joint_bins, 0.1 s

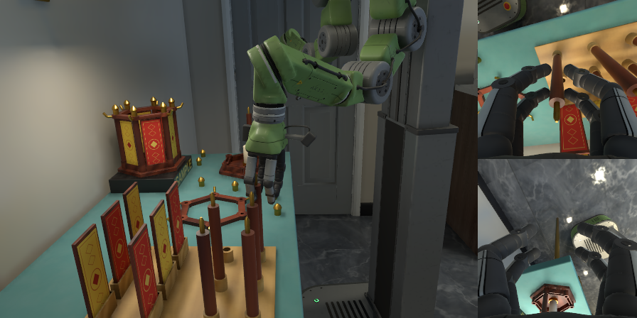R joints 80 -15 76 47 128 138 -107, 152 -615 191, 0 0 -100, -90 43 0, 51, tips 18 -33 147, 18 33 147, -18 32 146, -18 -32 146. L joints 38 -32 70 71 134 136 -20, 371 401 161, 8 -3 -100, 38 92 0, 15, tips 18 15 147, 18 -16 147, -18 -17 147, -18 17 147. Torso joints 818. Base. Camera 422 1071 455, 0 -95 -31, -100 2 -6

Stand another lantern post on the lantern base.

128 128 128 128 128 128 128 102 128 128 128 128 128 128 128 128 128 128 128 128 128 128 128 128 128 128 128 12 128 127 128 128 129 128 128 128 128 128 129 127 128 128 128 128
